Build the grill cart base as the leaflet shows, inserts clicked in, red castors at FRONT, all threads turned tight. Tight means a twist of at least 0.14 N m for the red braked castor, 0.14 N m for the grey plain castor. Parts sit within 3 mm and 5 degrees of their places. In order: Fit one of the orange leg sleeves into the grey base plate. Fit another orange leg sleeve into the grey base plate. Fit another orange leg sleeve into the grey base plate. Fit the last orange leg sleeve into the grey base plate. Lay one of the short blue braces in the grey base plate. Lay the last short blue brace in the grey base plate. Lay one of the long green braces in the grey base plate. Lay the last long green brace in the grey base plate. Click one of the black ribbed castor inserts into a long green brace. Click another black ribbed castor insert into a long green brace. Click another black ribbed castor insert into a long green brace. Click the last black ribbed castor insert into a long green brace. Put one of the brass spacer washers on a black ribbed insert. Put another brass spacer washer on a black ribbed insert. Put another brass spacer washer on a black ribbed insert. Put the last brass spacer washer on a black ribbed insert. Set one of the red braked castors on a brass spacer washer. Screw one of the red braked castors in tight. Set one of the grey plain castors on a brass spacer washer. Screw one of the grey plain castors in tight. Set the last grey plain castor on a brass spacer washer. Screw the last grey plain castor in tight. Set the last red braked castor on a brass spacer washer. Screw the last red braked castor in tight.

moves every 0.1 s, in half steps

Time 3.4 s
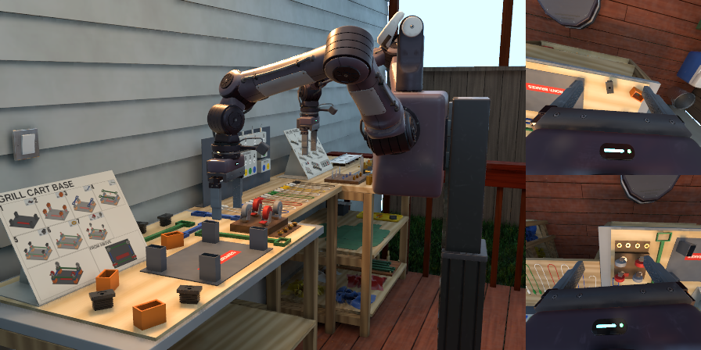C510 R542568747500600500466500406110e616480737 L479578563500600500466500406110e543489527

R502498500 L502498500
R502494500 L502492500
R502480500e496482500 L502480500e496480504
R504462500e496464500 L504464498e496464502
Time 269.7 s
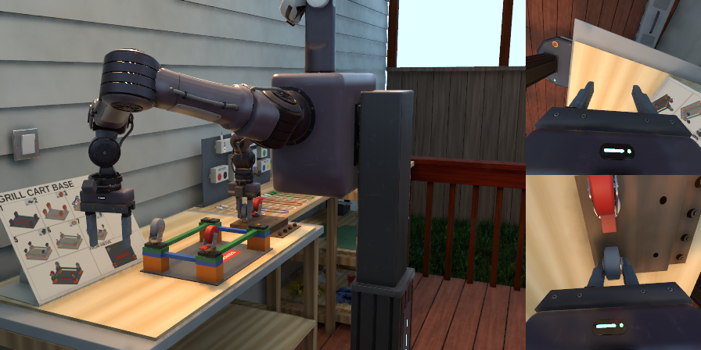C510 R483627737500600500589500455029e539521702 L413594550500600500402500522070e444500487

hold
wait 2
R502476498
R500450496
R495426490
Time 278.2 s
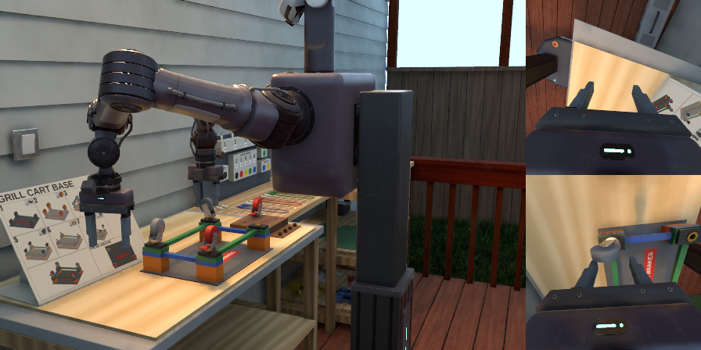C510 R453603695501600499590499456058e523509696 L412594550500600500403500522070e444500487

R548498555e537496515
R568498533e555496520
R572498501e559498518
R568500470
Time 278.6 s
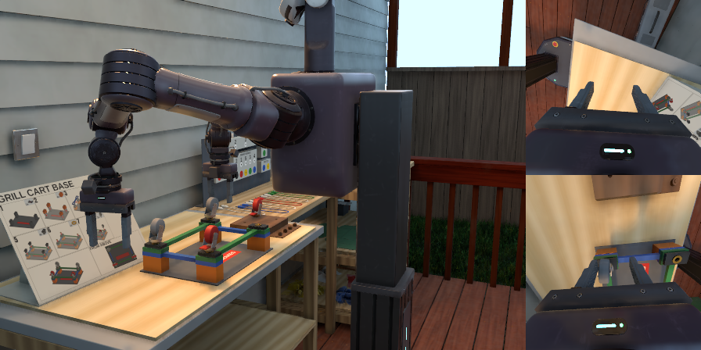C510 R464603703500600500589500455058e536508700 L413594550500600500403500522070e444501487

R548498445
R521498431
R487498431500498500500
R462500439500494498500
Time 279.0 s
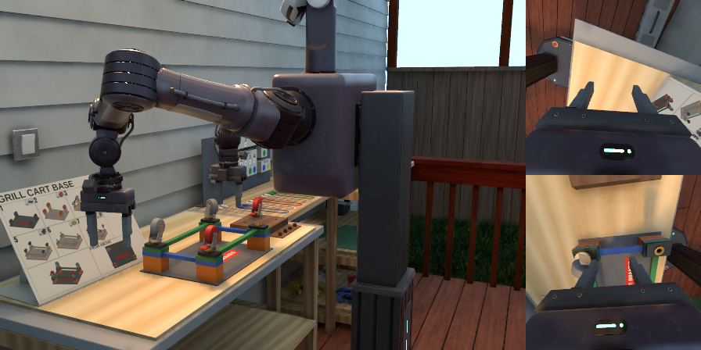C510 R471603689500600500590500456058e539509701 L413594550500600500402500522070e444501487

R442498468500484500500
R434498500500472500500e430488475
R440498534500466500500
R454498559500464502500
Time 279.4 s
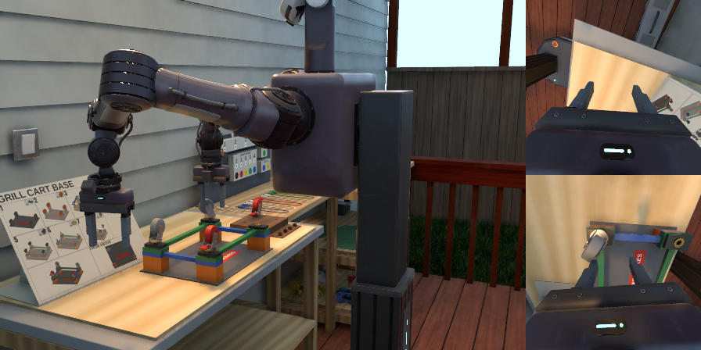C510 R457603688501600500596499473057e525507696 L412594550500600500403500522070e444500487

R487500573500466502500
R515498575500466500500
R528498562500466500500
R527498540500468502500
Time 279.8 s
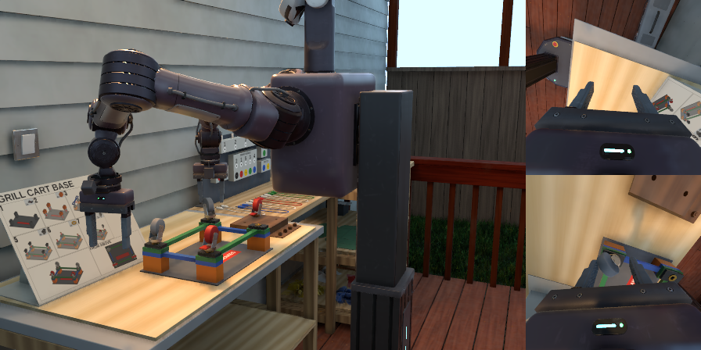C510 R457603703501600500600499500058e526506697 L413594550500600500403500522070e444501487

R519498519500480500500
R508498505
hold
hold
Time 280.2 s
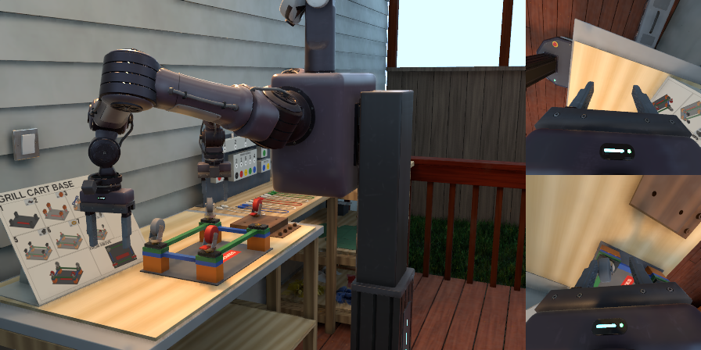C510 R459603706501600500600499509058e528506697 L413594550500600500402500522070e444501487

R494512476
R483526457
R485540455
R490550465500500498465
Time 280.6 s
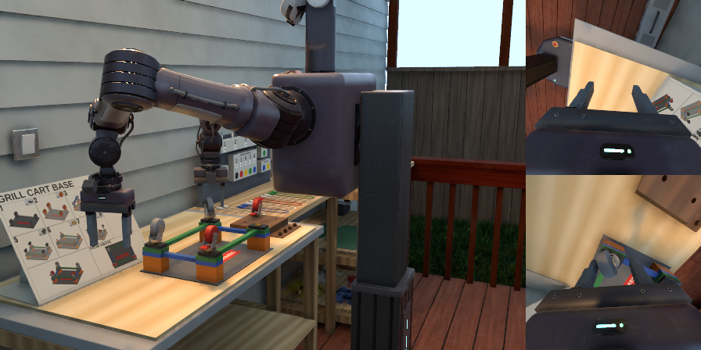C510 R456608699500600500600500509058e524509696 L413594550500600500403500522070e444501487

R493526483500502500500
R500504496500504502500
R504496500500506502500
R504496500500508500500
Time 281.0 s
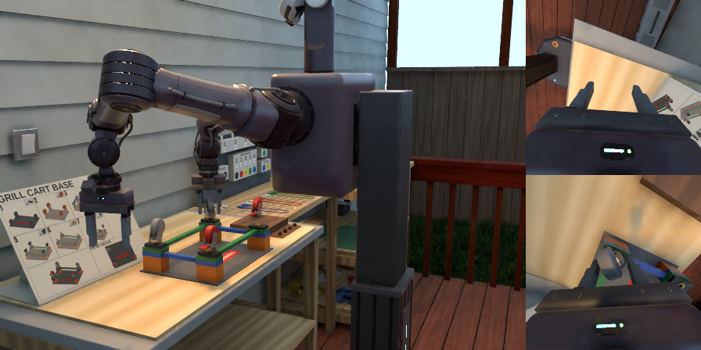C510 R455612697500600500600500506043e523510696 L413594550500600500403500522070e444501487

R502498498500520500500
R502500496500534500500
R502500498500540500500
R502500498500538500500
